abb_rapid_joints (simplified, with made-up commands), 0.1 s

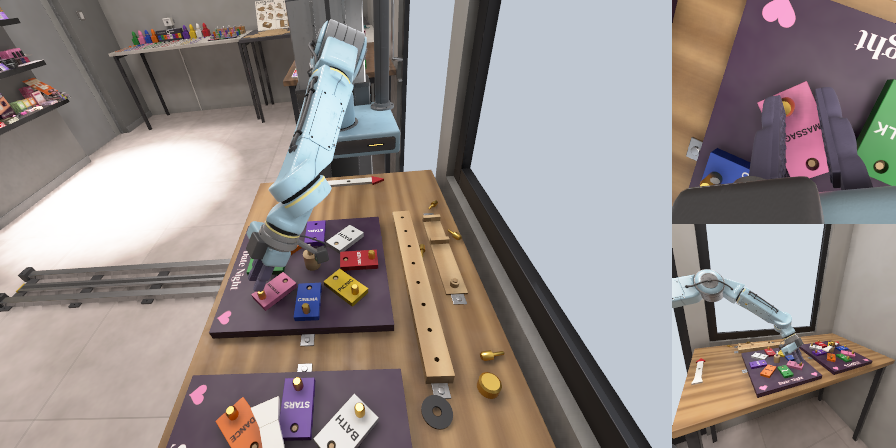R joints -8 68 -28 59 -20 42 57, 790 -145 48, 30 -51 -81, -87 -50 0, 20. Torso joints 511. Base. Camera 1169 35 471, -78 -6 -62, 1 99 -10
MoveAbsJ [-7.9,68.3,-27.8,59.0,-20.4,42.4,57.2], v10, fine, tool0;
g_MoveTo 20.5;
Set_torso [511.2];
Set_base [0.0,0.0,0.0];

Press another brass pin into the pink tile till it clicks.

MoveAbsJ [-7.9,69.8,-28.2,58.5,-20.2,41.8,58.3], v80, fine, tool0;
